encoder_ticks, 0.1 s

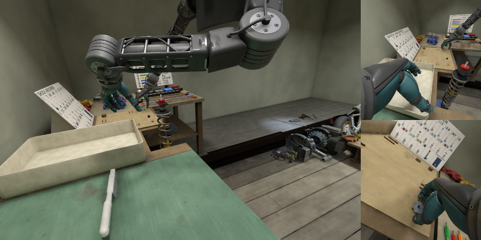R joints -20 72 -33 90 -8 -10 83, 340 -508 851, 0 0 -100, 100 0 0, 50, tips 15 14 124, 24 79 126, 6 80 125, -10 40 66. L joints 28 32 -35 84 84 -75 -29, 480 128 1032, -43 -25 -87, -51 86 0, 91, tips 15 6 124, 21 -99 125, 4 -100 125, -13 -99 121. Torso joints 571. Base. Camera 517 737 1182, -33 -88 -35, -93 37 -7
1821,2870,1670,3073,1957,1935,2994,50,15,14,124,24,79,126,6,80,125,-10,40,66,2363,2416,1650,3007,3006,1191,1718,91,15,6,124,21,-99,125,4,-100,125,-13,-99,121,571,0,0,2048

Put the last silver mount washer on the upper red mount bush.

1841,2847,1655,3048,1954,1942,2979,51,15,14,124,24,80,126,6,80,125,-10,40,66,2363,2416,1650,3007,3007,1191,1717,91,15,6,124,21,-100,125,4,-100,125,-13,-99,122,571,0,0,2048
